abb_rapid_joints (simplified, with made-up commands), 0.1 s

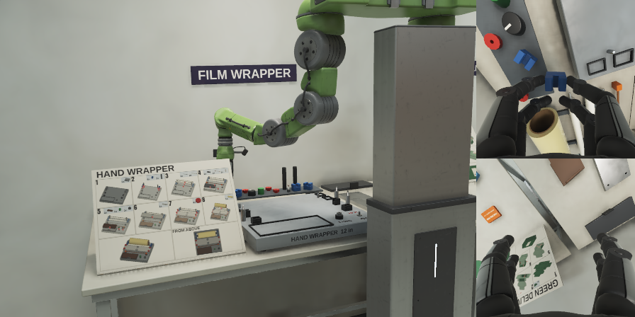R joints 35 18 72 28 108 161 18, 498 -491 314, 0 0 -100, 56 83 0, 126, tips 18 -74 147, 18 74 147, -18 74 147, -18 -74 147. L joints 22 6 45 53 130 131 90, 517 387 123, -3 4 -100, -94 34 4, 30, tips 18 23 147, 18 -23 147, -18 -14 144, -18 14 144. Torso joints 839. Base. Camera -983 779 462, 95 -28 -15, -29 -96 -4
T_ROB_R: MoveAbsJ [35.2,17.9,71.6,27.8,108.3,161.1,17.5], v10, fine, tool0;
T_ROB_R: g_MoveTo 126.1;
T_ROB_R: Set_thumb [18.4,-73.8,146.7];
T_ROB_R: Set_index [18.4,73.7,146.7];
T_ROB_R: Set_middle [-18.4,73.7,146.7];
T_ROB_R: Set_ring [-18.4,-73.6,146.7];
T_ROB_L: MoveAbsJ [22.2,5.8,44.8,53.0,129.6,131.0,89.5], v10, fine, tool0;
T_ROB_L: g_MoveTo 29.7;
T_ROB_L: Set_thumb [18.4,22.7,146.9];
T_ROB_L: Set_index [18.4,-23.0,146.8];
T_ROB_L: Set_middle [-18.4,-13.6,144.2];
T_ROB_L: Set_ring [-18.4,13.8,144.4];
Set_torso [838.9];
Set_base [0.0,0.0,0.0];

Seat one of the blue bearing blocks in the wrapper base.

T_ROB_R: MoveAbsJ [35.1,18.0,71.3,27.9,108.4,161.0,17.7], v20, fine, tool0;
T_ROB_L: MoveAbsJ [24.0,-5.0,51.5,59.6,122.7,136.6,89.4], v500, fine, tool0;
T_ROB_L: g_MoveTo 14.7;
T_ROB_L: Set_thumb [18.4,18.7,145.9];
T_ROB_L: Set_index [18.4,-17.0,145.8];
T_ROB_L: Set_middle [-18.4,-17.6,145.2];
T_ROB_L: Set_ring [-18.4,17.8,145.4];
Set_base [-0.2,0.0,0.0];
